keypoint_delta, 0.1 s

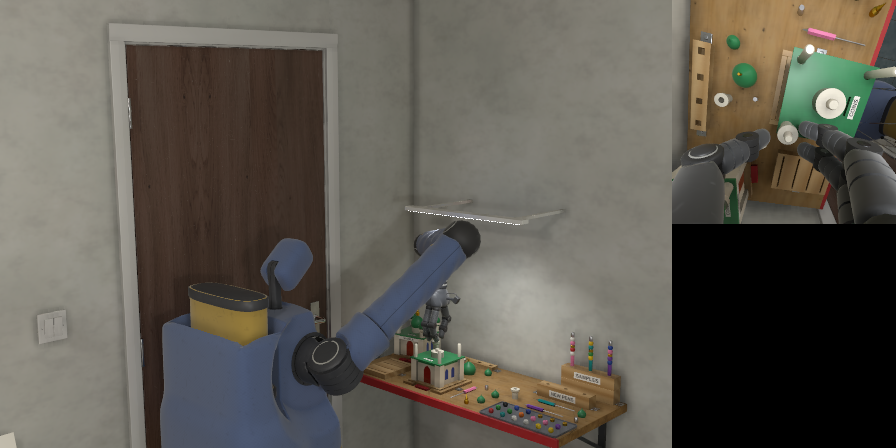R 360 893 2994, -3 100 -3, -63 -4 -78, 36, tips 0 -29 176, 15 28 178, -15 29 178. Base. Camera 1049, 0 16 99, 100 1 0

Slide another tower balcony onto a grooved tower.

R507476507516501504488500497t500494500i500507500m500505500 B500500500
